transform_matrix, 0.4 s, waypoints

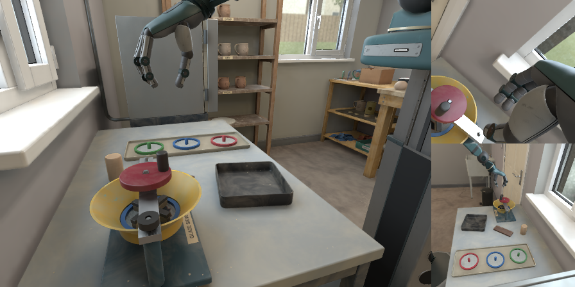R 665 240 1150, 6 3 -100, 94 34 6, 32, tips 15 24 124, 23 70 125, 6 70 125. Camera 564 688 1198, 2 -93 -36, -100 -2 -1
matrix: -0.340 0.939 0.059 0.665 0.940 0.339 0.027 0.240 0.005 0.065 -0.998 1.150; gripper: 0.032; thumb: 0.015 0.024 0.124; index: 0.023 0.070 0.125; middle: 0.006 0.070 0.125

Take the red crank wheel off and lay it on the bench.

matrix: -0.392 0.920 0.006 0.698 0.920 0.392 0.001 0.291 -0.002 0.006 -1.000 1.168; thumb: 0.015 0.023 0.124
